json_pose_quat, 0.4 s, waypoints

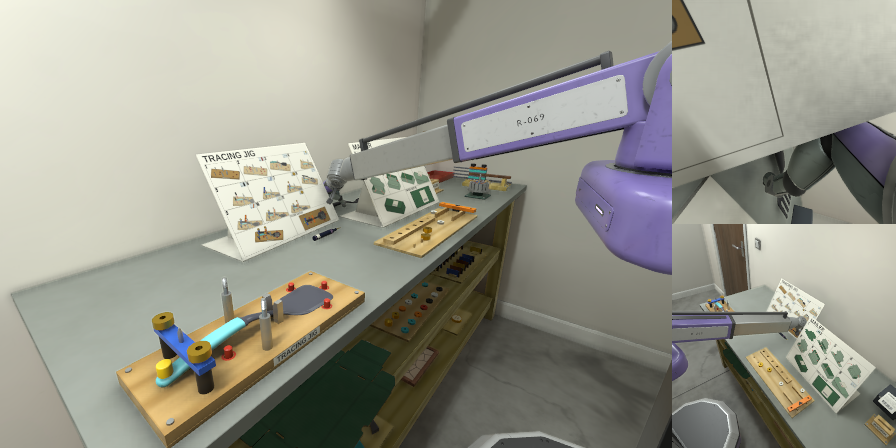R 842 -421 31, -10 -69 -72, 98 -21 6, 61, tips 15 10 122, 23 86 123, 6 86 123, -9 32 78, -18 32 70. Base. Camera 282 664 358, 43 -84 -32, -89 -46 -1
{"arm": {"position": [0.842, -0.421, 0.031], "rotation": [0.256, 0.728, 0.575, -0.273], "gripper": 0.061, "thumb": [0.015, 0.010, 0.122], "index": [0.023, 0.086, 0.123], "middle": [0.006, 0.086, 0.123], "ring": [-0.009, 0.032, 0.078], "little": [-0.018, 0.032, 0.070]}, "base": [0.000, 0.000, 0.000]}

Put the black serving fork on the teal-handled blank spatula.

{"arm": {"position": [0.847, -0.416, 0.018], "rotation": [0.239, 0.718, 0.601, -0.259], "gripper": 0.057, "thumb": [0.015, 0.012, 0.122], "middle": [0.006, 0.084, 0.123], "ring": [-0.009, 0.031, 0.077], "little": [-0.018, 0.032, 0.071]}}
